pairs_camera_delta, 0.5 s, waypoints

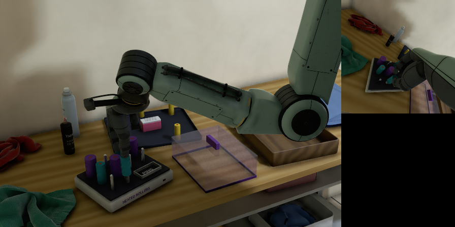R -113 79 1103, 3 90 44, -30 -41 86, 16, tips 19 38 148, 31 70 150, 7 75 149, -13 51 67. Base. Camera 691, -3 -90 -44

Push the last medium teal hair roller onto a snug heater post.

position x=+1 y=-1 z=+2 rotation rx=+0.0 ry=+0.1 rz=-0.1 grip=+1 thumb thumb_x=+0 thumb_y=+2 thumb_z=+1 index index_x=+0 index_y=+3 index_z=+0 middle middle_x=+1 middle_y=-2 middle_z=+0 ring ring_x=+0 ring_y=-3 ring_z=+13 | base forward=+0 left=+0 turn_left=+0.0
